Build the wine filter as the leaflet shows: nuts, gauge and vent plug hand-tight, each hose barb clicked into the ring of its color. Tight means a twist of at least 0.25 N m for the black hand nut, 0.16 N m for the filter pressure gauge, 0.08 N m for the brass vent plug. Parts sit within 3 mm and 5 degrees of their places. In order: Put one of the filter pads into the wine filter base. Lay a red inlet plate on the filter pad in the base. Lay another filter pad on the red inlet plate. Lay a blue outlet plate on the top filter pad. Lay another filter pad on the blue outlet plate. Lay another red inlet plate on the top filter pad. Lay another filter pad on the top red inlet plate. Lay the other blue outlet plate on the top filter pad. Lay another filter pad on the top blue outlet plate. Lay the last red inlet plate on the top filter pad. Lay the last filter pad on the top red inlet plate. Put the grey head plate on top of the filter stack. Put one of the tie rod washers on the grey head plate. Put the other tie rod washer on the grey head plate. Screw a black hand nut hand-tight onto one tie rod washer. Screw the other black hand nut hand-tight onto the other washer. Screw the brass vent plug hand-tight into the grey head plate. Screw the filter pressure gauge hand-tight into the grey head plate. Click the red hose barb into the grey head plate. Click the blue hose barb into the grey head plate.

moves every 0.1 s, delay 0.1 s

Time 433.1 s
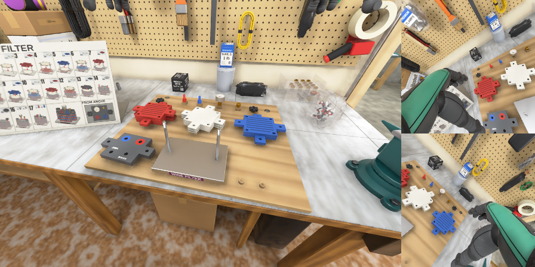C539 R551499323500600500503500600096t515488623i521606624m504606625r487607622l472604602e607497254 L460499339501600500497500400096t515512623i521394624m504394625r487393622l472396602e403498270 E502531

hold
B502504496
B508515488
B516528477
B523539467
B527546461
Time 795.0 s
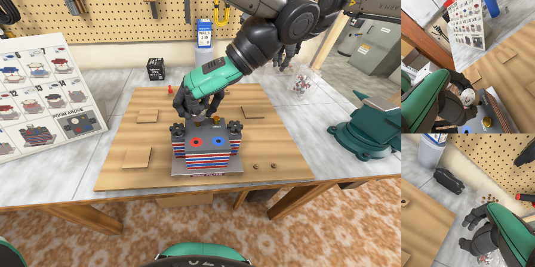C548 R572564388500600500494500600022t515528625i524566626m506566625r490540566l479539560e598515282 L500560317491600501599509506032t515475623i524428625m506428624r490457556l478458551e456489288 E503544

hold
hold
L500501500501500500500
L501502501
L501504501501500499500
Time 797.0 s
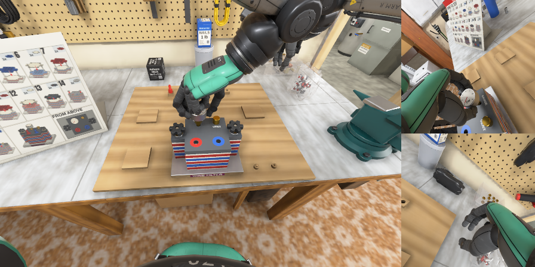C549 R572563388500600500494500600022t515528625i524566626m506566625r490540566l479539560e598515282 L500560317493600504600507506032t515475624i524428625m506428625r490457556l478458551e456487286 E503544

L499500498504501497500
L499501499503501497500e497493495
L499502500502500498500
L499502502
L499502503
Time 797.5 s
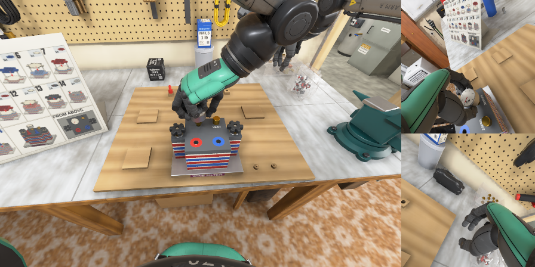C548 R572564388500600500494500600022t515528625i524566626m506566625r490540566l479539560e598515282 L500561317497600509600502506032t515475624i524428625m506428625r490457556l478458551e455484283 E503544

L498501502
L497500499
L498499497
L499499496
L501499496
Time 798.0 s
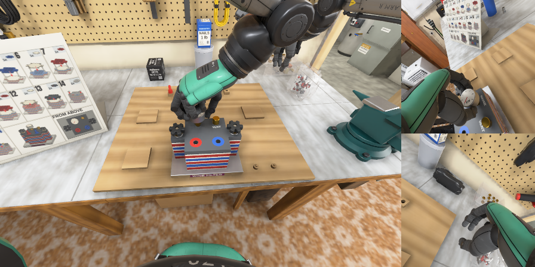C548 R571564388500600500494500600022t515528625i524566626m506566625r490540566l479539560e598515282 L499561317497600509600502506032t514475624i524428625m506428625r490457556l478458551e454484283 E503544

L502499497
L504500499
L504500501
L503500503
L502500504
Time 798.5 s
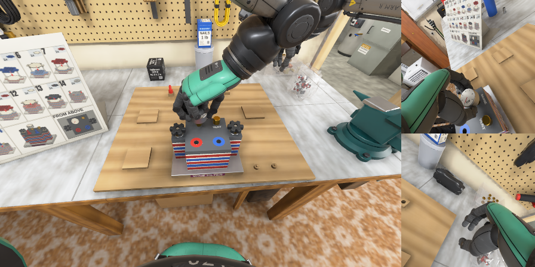C548 R572564388500600500494500600022t515528625i524566626m506566625r490540566l479539560e598515282 L501561316497600509600503506032t515475624i524428625m506428625r490457556l478458551e456484283 E503544

L501500503
L499500503
R500500500 L499500501
L499500499
L500501498t504475492i498513497
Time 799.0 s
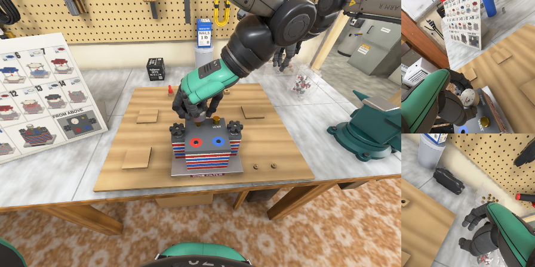C548 R571564388500600500494500600022t515528625i524566626m506566625r490540566l479539560e598515282 L500561317497600509600503506032t514475624i524428625m506428625r490457556l478458551e455484284 E503544

L500502498
L500502499
hold
hold
L500504500
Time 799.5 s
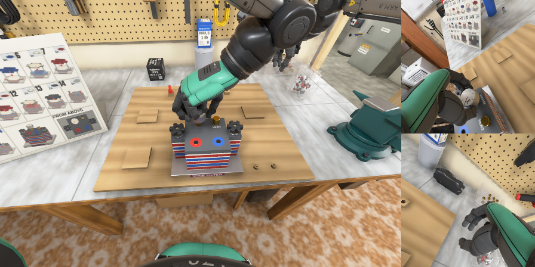C548 R571564388500600500494500600022t515528625i524566626m506566625r490540566l479539560e598515282 L500562317497600509600502506032t515475624i524428625m506428625r490457556l478458551e455484284 E503544

L500507499500502500500
L500506498500515500500
L499506498500530499500
L499506498499544499500e476490492
L499506498499554500500t500474491e463493493
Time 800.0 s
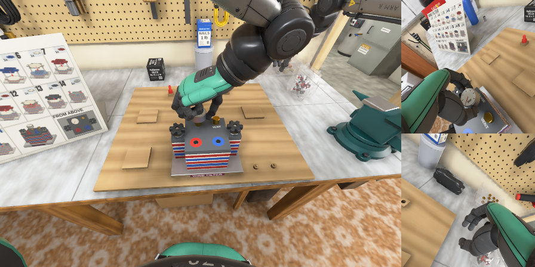C548 R571564388500600500494500600022t515528625i524566626m506566625r490540566l479539560e598515282 L500562317500599510597502477032t518475624i524428625m506429624r490457556l478458551e452483283 E503544

L499506498499559501500e448504501
L499506498499560500500e440510502
L498506499499560500500t499475492e436514496
L499506498499560500500e434521493
L499506498499559500500e435530491
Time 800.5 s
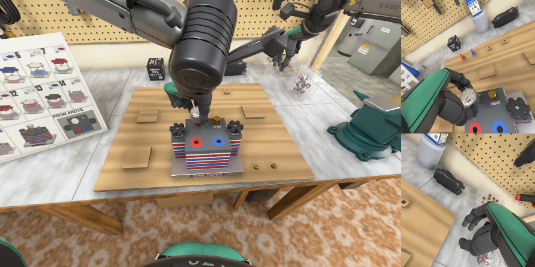C548 R571563388500600500494500600022t515528625i524566626m506566625r490540566l479539560e598515282 L500562317509599505526503403032t516474623i524428625m506428624r490457556l478458551e425484280 E503544

L499507498499557500500e442534490
L499507498499552500500e454535492
L499507498499547500500e468532496
L500507498499544500500
L500507498499543500500e485537509
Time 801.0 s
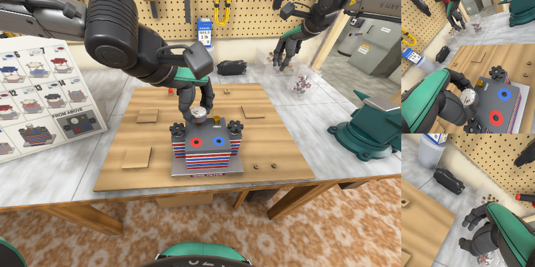C548 R571563388500600500494500600022t515528625i524566626m506566625r490540566l479539560e598515282 L499562317509600497436503423032t514474623i524428625m506427624r490457556l478458551e399499276 E503544

L500507499499542500500e491547517
L500507499499543501500e501552524
L500507499498549501500e512545528
L500507500498555501500
L501507499498559501500
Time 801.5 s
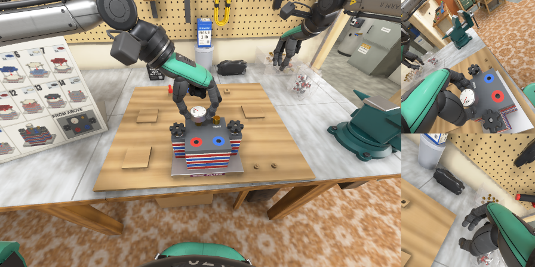C549 R571563388500600500494500600022t515528625i524566626m506566625r490540566l479539560e598515282 L499561317503600492400503495032t513474623i524428625m506427624r490457556l478458551e397520284 E503544

L502507499499560501500e545514532
L502507499499561501500t505475492e553507530
L502506499499561501500e556501525
L502506498499560502500e558497520
L502506498500560502500e555496514
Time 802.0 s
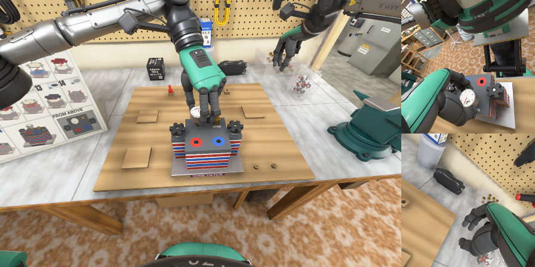C548 R571564388500600500494500600022t515528625i524566626m506566625r490540566l479539560e598515282 L499562318495600494450503586032t514476624i524429625m506429624r490457556l478458551e420526300 E503544

L502505498500560502500e551480506
L502505497500560502500e546456495
L501505497500560501500e544442486
L500504498499558501500t500481495i499509498m500507498e534451482
L500504498499549502500t499494499i500503500m500502500e522471486
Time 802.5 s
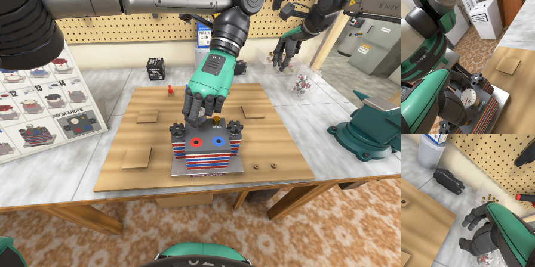C548 R571564388500600500494500600022t515528625i524566626m506566625r490540566l479539560e598515282 L500562317492600504554501584032t517476624i524429625m506430624r490457556l478458551e445509300 E503544

L500504498500537501500t499500500i500499500m500499500e511486493
L500504499500521501500t499501500m500498500e503495497
Lt499501500i499499500m500497500e502498499
Lt499502500i500498500m500498500
Lt499504500i500496500m500497500
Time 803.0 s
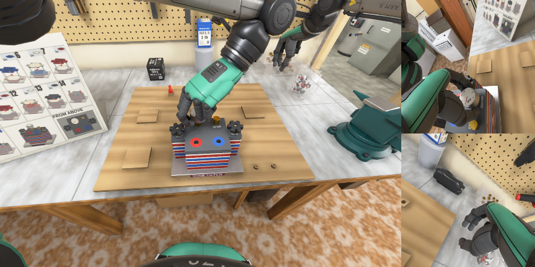C548 R571564388500600500494500600022t515528625i524566626m506566625r490540566l479539560e598515282 L500563317493600507585502553037t516479624i524427625m506427624r490457556l478458551e451501296 E503544

Lm500499500
Lt499503500i500499500m500499501r500502503l501502502
L499498500500492500500m500499501r500501503l500501503
L499495501500478499500m500498501r500502507l501502505e498501501
L499493501500463499500i500499500r500501505l500501504e495501501
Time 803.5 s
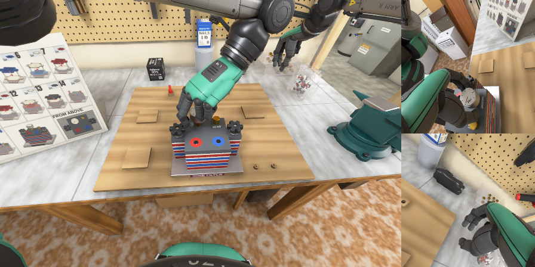C548 R571564388500600500494500600022t515528625i524566626m506566625r490540566l479539560e598515282 L500563317493600506580502560044t515483624i524424625m506424625r490458559l478459554e451501296 E503544

L499492501500451500500r500500504e489503502
L499495501500446500500r500500502l500500502e477508504
L498498502500444499500r500500502e463516507
L497500501500443499500l500500502
L497501500500443499500r500501501e446518499
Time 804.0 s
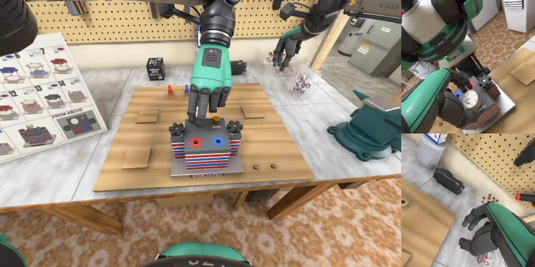C548 R571564388500600500494500600022t515528625i524566626m506566625r490540566l479539560e598515282 L500560318491600498500502600045t515483624i524423625m506423625r490459565l478460558e442505298 E503544

L498500499500443499500l501500501e441528497
L498500499500443499500e438530490
L498499499500443499500
L498500499500443499500e449495471
L498499498501443499500l500501500
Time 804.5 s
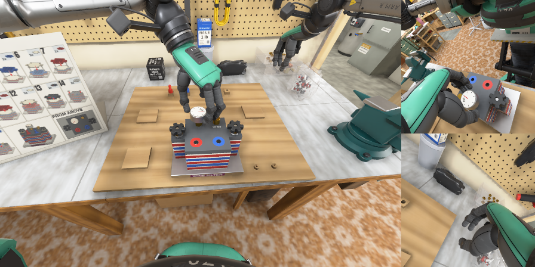C549 R571564388500600500494500600022t515528625i524566626m506566625r490540566l479539560e598515282 L499560317496599490413502549045t515483624i524423625m506423625r490460566l479460559e413515294 E503544

L499499497501443499500e463481464
L500499497501447498500
L500499497501453498500e487471470
L500499498501457499500
L501499498501459500500e510458475
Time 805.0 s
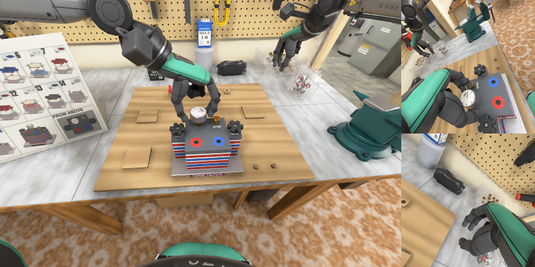C548 R571564388500600500494500600022t515528625i524566626m506566625r490540566l479539560e598515282 L499560317507599492410502456045t515483624i524423625m506423625r490460566l479461559e397504277 E503544

L501499498501461500500
L500500498501461501500e517474491
L500500498500458501500e516492508
L500500499501454500500e523496518
L501501500501450500500
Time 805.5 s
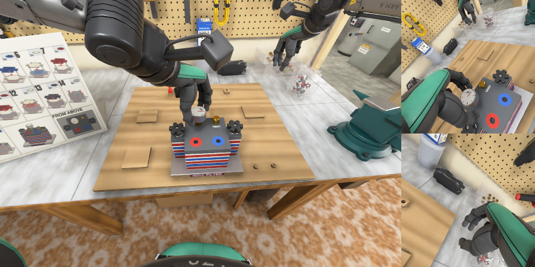C548 R571563388500600500494500600022t515528625i524566626m506566625r490540566l479539560e598515282 L499560316510599498465501406046t515483624i524423625m506422625r490460566l479461559e404489271 E503544

L502504499501447501500
L503506499501450501500t500495500i499504500m500505500e561477509
L503507499501458501500e553485506
L501505499500473501500i500504500m500505500
L500503498499488501500t500496500i500499500m500499500
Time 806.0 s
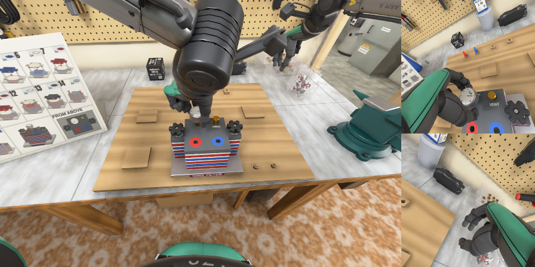C548 R571564388500600500494500600022t515528625i524566626m506566625r490540566l479539560e597515282 L500563316508599507548503412039t515479624i524425625m506425626r490460566l479461559e429480277 E503544

L499501498t499500500i500499500m500501499
Lt500495499i499503500m500505499
L500499499500510500500t501485497i499509499m500510498r500500498l500499498
L500500500500523500500t502476493i499514498m500513496r500500497l501500497
L499500499500537500500t502477492i499514497m500514495r500500497l501500497e459510495
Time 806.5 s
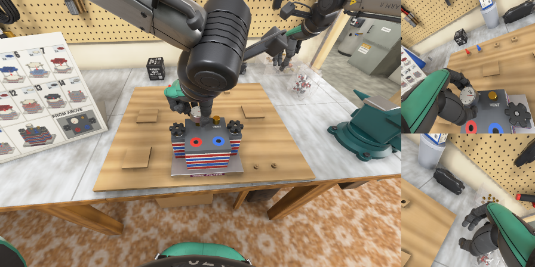C548 R571563388500600500494500600022t515528625i524566626m506566625r490540566l479539560e598515282 L499563316508600506544502410033t515474624i524425625m506427625r490460564l479461558e431480278 E503544

L499500499500549500500t502475492i499516497m500515495r500500497l501499498
L500500499500554500500r500500497l500500498e442528493
L500500499500553500500t503476492r500500497l500500498
L501500498500550500500r500500497l500500498
L501500498500546500500
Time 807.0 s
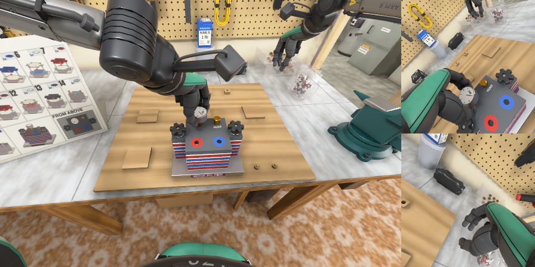C549 R571564388500600500494500600022t515528625i524566626m506566625r490540566l479539560e598515282 L499563316509600498459502409031t514473623i525426626m506427625r491460560l479461554e406491275 E503544

L502498499501544499500t504479493r500499498l500499498e477538506
L502496500501543498500t503483495i498512497m500510497e483548514
L501496500500543499500t504487497i498508498m500506498l500499498e491554520
L501496500500545499500t503493499i498504499m500503499r499499499e502551523
L502496500500550499500t503496499i499503499m500501499l500499499e515537525
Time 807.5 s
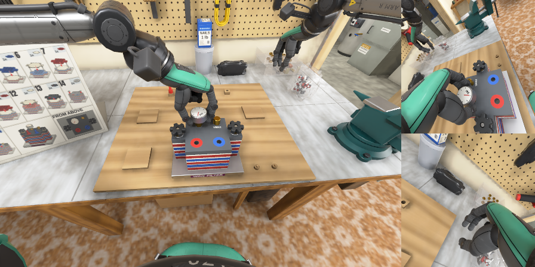C549 R571564388500600500494500600022t515528625i524566626m506566625r490540566l479539560e598515282 L499564317504600492406501467026t515471623i524429625m506432625r491460557l479459552e395514280 E503544

L502497499500554499500t502498500i499502500m501500500r499499499
L502497499500557499500t501498500r500498499
L502497499500558500500t500493498i500503499m501502499e546509530
L502498500500557500500t499491497m500504498
L503498500500557501500t499490498i500504500m500506499e554495522
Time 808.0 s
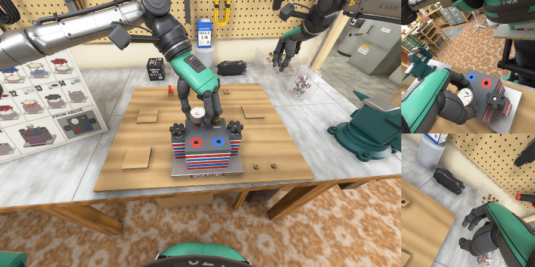C548 R571564388500600500494500600022t515528625i524566626m506566625r490540566l479539560e598515282 L499564317497600492422503562030t517475624i523429625m506430625r490457556l478458551e410527295 E503544

L503497499500557501500t499487497i500505499m500506498
L503497499500557501500t499480494i499509498m500509497e553490512
L503497498501557502500t499482495i499507498e550473505
L504496497501558502500t498486496i500504499m500506498e545449493
L503496497501557501500t497489498i500503500m499504499e541440485
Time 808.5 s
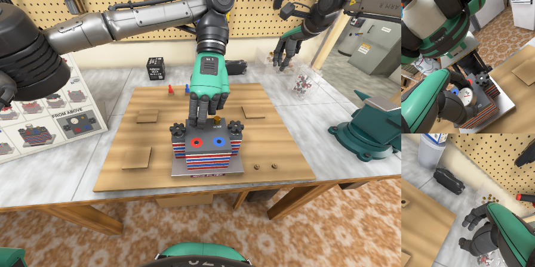C549 R571564388500600500494500600022t515528625i524566626m506566625r490540566l479539560e598515281 L500564317492600499515503599028t518474624i523431625m507432625r490457556l478458551e437523303 E503544

L502495496501555501500t497492499i500502500m500503500e534449482
L502495496501548502500t499497500i499501500m500501500e522467485
L501496496501537502500t500500499i499501499m500500499e511481490
L500497498502521502500t500500499i499500499m500499499
L499497500t499501499i500500499m500498499
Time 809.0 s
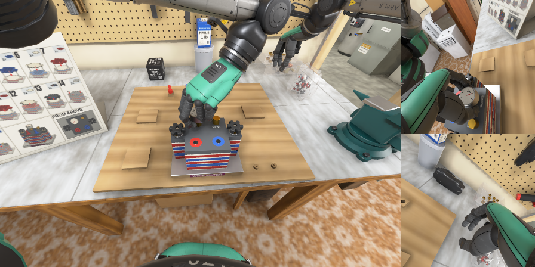C548 R571564388500600500494500600022t515528625i524566626m506566625r490540566l479539560e598515282 L500564317494600505584502555033t518477625i524427625m506431626r490457556l478458551e451502297 E503544

L498497501501501501500t499501500i500500499m500498500
Lt499505500i500497500m500494500r500501501l500501501
Lt498506500i500495501m500493500r500502504
Lm500495500l501502505
L500500500500498500500t498502500i500499500m500499500r500501507l501501504
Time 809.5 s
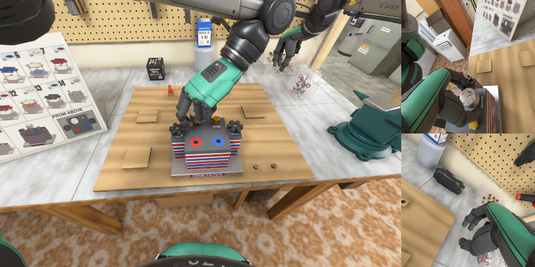C548 R571564388500600500494500600022t515528625i524566626m506566625r490540566l479539560e598515282 L500563317493600506585502552045t516483624i524422625m507423625r490459559l478459552e451501296 E503544

L500497500500486500500i500501500l501502504
L499494501500471500500r500500504l500500504e497502501
L499493502500457500500r500500502e492502501
L499493502501448500500r500500502l500500502e484503502
L498496502500444499500e471511506
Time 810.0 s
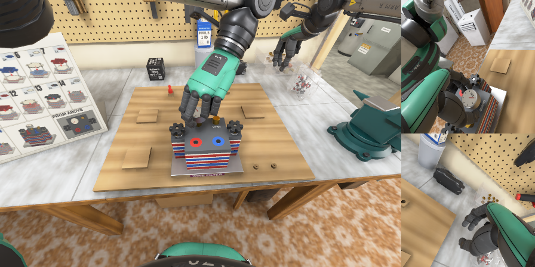C548 R571564388500600500494500600022t515528625i524566626m506566625r490540566l479539560e598515282 L500561317491600503550502586046t515484624i524423626m507423625r490460565l478461559e450502297 E503544

L497499501500442499500e458516506
L497500500500442499500e449519503
L497500499500442499500e441527499
L497500499500442499500e438530493
L497500499500442499500
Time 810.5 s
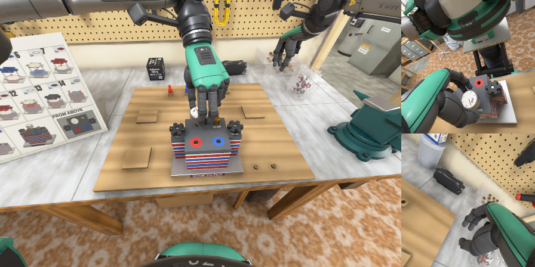C548 R571564388500600500494500600022t515528625i524566626m506566625r490540566l479539560e598515282 L499560317493600493449502586046t515484624i524423626m507423625r490460566l479461559e428510298 E503544

L498499499500442499500
L499500498501442499500e452491468
L499500498501443499500
L499499497501445499500e470477465
L500499497501451498500
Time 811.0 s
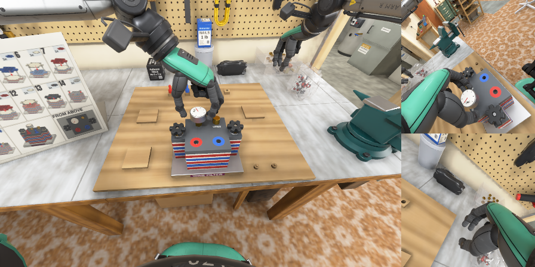C548 R571564388500600500494500600022t515528625i524566626m506566625r490540566l479539560e598515282 L499561317502599490400501496046t515484624i524423626m507423625r490460566l479461559e402511285 E503544

L501498497501456499500e494466472
L501499498501458500500
L500499498501460500500
L500499498501461500500e517468486
L500500498501459501500e517483501
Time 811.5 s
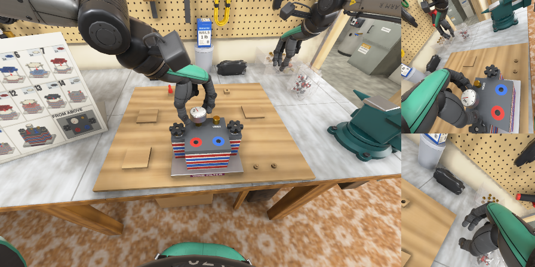C548 R571564388500600500494500600022t515528625i524566626m506566625r490540566l479539560e598515282 L499560316509599494433502426046t515484624i524423626m507423625r490460566l479461559e400493271 E503544

L501500499501454501500e522494516
L501500499501449500500
L502502500501445500500
L503505499501445501500t500497500i500503500m500503500
L503506498501452502500t500495500i500506500m500505500e559484510
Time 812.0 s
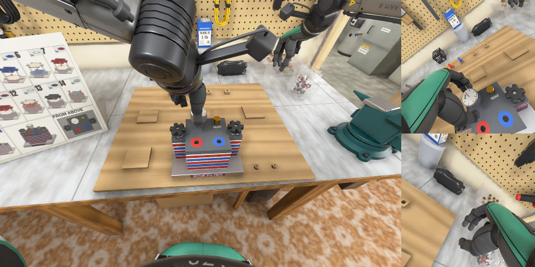C548 R571564388500600500494500600022t515528625i524566626m506566625r490540566l479539560e598515282 L500561316511599503518501402046t515484624i524423626m507423625r490460566l479461559e416484276 E503544

L501506499500463502500i500506500m500505500e547491506
L500505499500479501500t500496500i500500499m500500499e527497504
Lt500496500m500500499
Lt500499500i499503500m500502500
L499499499500502500500t501491498i499509499m499507499r500500498l500499499
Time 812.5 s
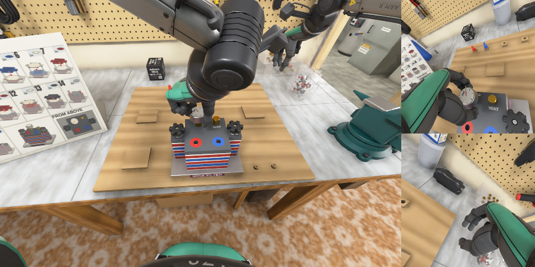C548 R571564388500600500494500600022t515528625i524566626m506566625r490540566l479539560e598515282 L500564316507599508559502420038t515477624i524425625m507425625r490460566l479461559e435480279 E503544

L500500499500514500500t501481495i498514498m499512497r500500497l501500497
L500500499499529501500t502474492i498517496m499514495r500500497l501499497
L499500499499543501500t502476492m500513496r500500497e452512495
L499500499500553500500t502475492i498518496m500514496r500500497l500500498
L499500498500556499500r500500497l500500498e439529491
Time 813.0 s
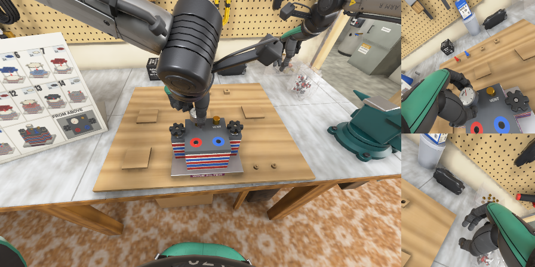C548 R571564388500600500494500600022t515528625i524566626m506566625r490540566l479539560e598515282 L499564316509600503516502401032t515474624i524427625m505428625r490460562l479460556e423483278 E503544

L499500498500554500500t502476492r500500497l500500498
L500500499500550500500r500500497l500499498
L500499499501546499500t502479493l500499498
L501496500501543499500t502485496i499514497m501507497r500499498l500499498
L501496500501542499500t502490498i499511498m501504498l500499498e485543512
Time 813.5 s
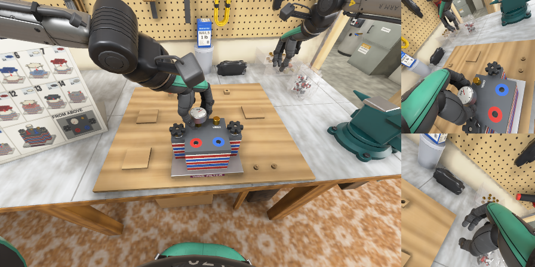C549 R571564388500600500494500600022t515528625i524566626m506566625r490540566l479539560e598515282 L499565316508600495431501428026t514471623i524429625m505432625r490460558l478459553e399500275 E503544

L501497500500543499500t502493499i499508499m501503499r499499498e490553519
L501497500500545499500t503497500i499505499m501500500r499499499l500499499e503554525
L501497500500551500500t503499500i499504499m501499500
L501498499500556499500t502500500r500499500l500500501
L501498499500558499500t501501500i500503499m500499500r500500502l501501502
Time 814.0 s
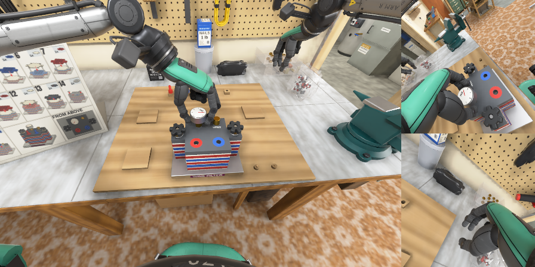C548 R571564388500600500494500600022t515528625i524566626m506566625r490540566l479539560e598515282 L499564317501600490400501505031t515475624i523429626m506430625r490458556l478458551e398523286 E503544

L501498500500558499500t500498499i500503499m500501499l501501503
L502498501500558500500t499492498i500504499m500503498l501501501
L502499501500558501500t499485497i499507499m500507498e557495523
L503498500500558501500t500477493i499511497m499511496r500499499l500500499
L503498500501558501500t500475492i499512497m499511496r500499498l500499499e552484510
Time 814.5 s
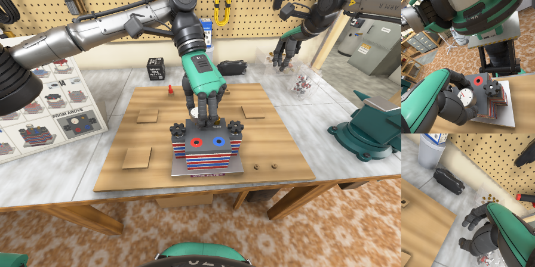C549 R571564388500600500494500600022t515528625i524566626m506566625r490540566l479539560e598515282 L499564317493600493457503590030t517475624i524430625m507429625r490458558l479459553e423528300 E503544

L504497499501559501500t499477493i499513497m500512496l500499499e547465501
L504496497501558501500t498481494i498511497m500509497l500499499e545443491
L503496497501558501500t497484496i498509498m500508498r500499499e541439483
L503496497501554501500t498490498i499505499m500504499e531454482
L502495496501545501500t499498500i500501500m500501500r500501500e518472487
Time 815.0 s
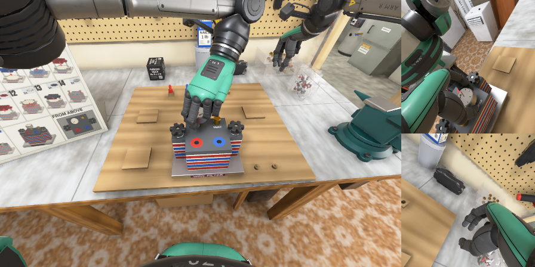C549 R571564388500600500494500600022t515528625i524566626m506566625r490540566l479539560e598515282 L500565317493600503558502581028t518474624i524431625m506431625r490457556l478458551e447509299 E503544

L501496496501533501500t499500500i501500500m500499500r500501501l500500501e509484492
L501496498502517501500t498500499i500499499m500498499e504492496
L500497499502505501500t499500499i500499499m500498499
Lt499501499i499499499m500498499
Lt498505500i499496500m500494500r500500502l500500501
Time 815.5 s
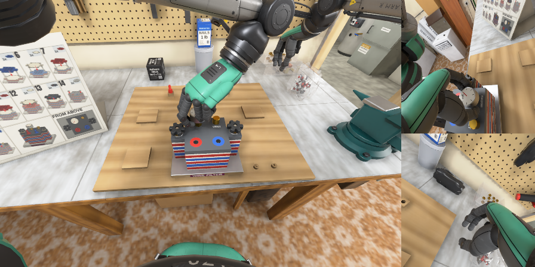C548 R571563388500600500494500600022t515528625i524566626m506566625r490540566l479539560e598515282 L500564317494600506585502552036t518478624i525427625m506428625r490458557l478458552e451501296 E503544

Lt497506500i498496500m500494500l501503503
Lm500497500r500503504l501502503
L500498500500495500500t499502500r500503504l500500503
L500496500500482500500r500502504l501501504
L499494501500467500500l501501504e497502501
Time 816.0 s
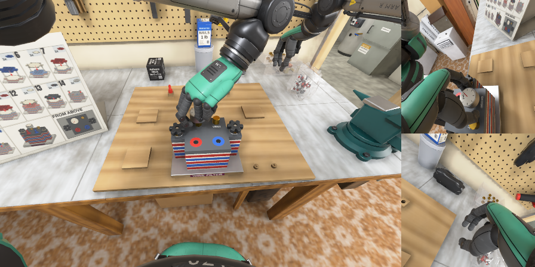C548 R571564388500600500494500600022t515528625i524566626m506566625r490540566l479539560e598515282 L500563317493600506582502558046t515484624i523423625m506423625r490461562l478460556e451501296 E503544

L498493502500454500500r500500502e491501501
L498493502500446500500
L498496502500443499500r500499501e466513506
L498500501500442499500r500499501e455517505
L497501500500442499500r500499501e445521501
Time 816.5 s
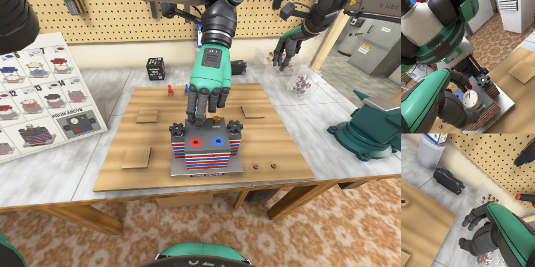C548 R571564388500600500494500600022t515528625i524566626m506566625r490540566l479539560e598515282 L500560318491600498504502600046t515484624i523423625m506423625r490460565l479461559e443504298 E503544

L497501499500442499500e439528497
L497500499500442499500e439528491
L498499499500442499500
L498499498500442499500
L498500498501442499500e455488467
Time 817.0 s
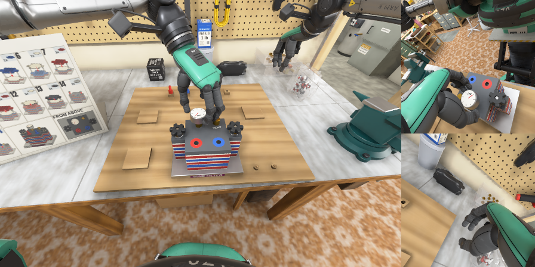C548 R571564388500600500494500600022t515528625i524566626m506566625r490540566l479539560e598515282 L499561318496599490414502551046t515484624i523423625m506423625r490460566l479461559e414515294 E503544

L499500498501443499500
L500499497501446499500e474476466
L500498497501452499500
L500499498501457499500e497465473
L501499498501459499500
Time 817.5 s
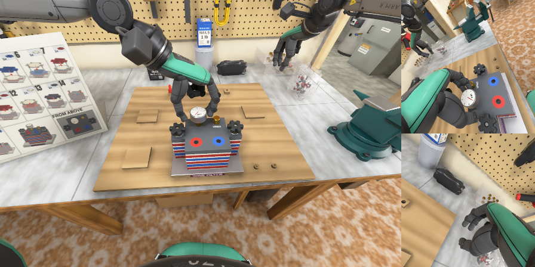C548 R571563388500600500494500600022t515528625i524566626m506566625r490540566l479539560e598515282 L499560317506599492410502457046t515484624i523423625m506423625r490460566l479461559e397505278 E503544

L501499498501460500500
L500499498501461500500e517473491
L500500498501458501500e517489506
L501500499501452501500
L501501499501448501500
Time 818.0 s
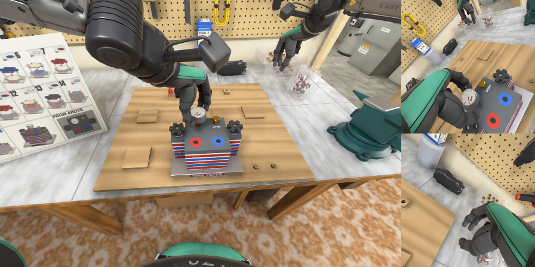C548 R571563388500600500494500600022t515528625i524566626m506566625r490540566l479539560e598515282 L499561316510599498465501406047t515484624i523422625m506422625r490460566l479461559e404490272 E503544

L502502499501445501500
L503505499501446501500t500496500i500504500m500504500
L503507499501454501500t500490500i500509500m500509500e556487509
L501506499500468501500t500489500i500511500m500511500e541494505
L500504499500484501500t500498500i500501500m500501500
